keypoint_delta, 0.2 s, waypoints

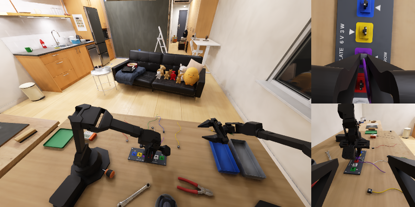R 259 486 357, -99 15 -2, -2 -2 100, 66. L -63 656 312, -34 94 5, 15 0 99, 7. Camera 681, 0 62 78, 100 0 0

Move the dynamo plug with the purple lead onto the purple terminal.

R500500500500500500500500500 L500500500499500496501500505
